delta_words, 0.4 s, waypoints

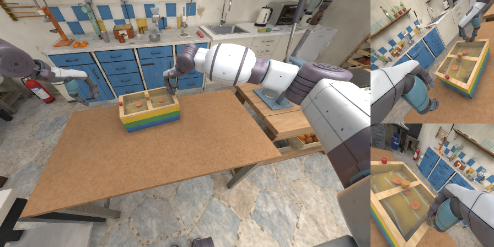R -81 443 626, -1 100 1, -66 -1 75, 3, tips 23 44 153, 30 65 153, 5 71 155. L -439 360 455, 0 100 0, -18 0 -98, 36, tips 21 -30 153, 29 -86 154, 6 -86 154. Base. Head -12 50. Camera 601, 0 77 64, 100 0 0

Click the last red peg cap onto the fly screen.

R right 1 up 1 away 1 tipaway 0 close 3t501524491i499490495m501489495 L down 1 away 1t500500500i500500500m500500500 B500500500
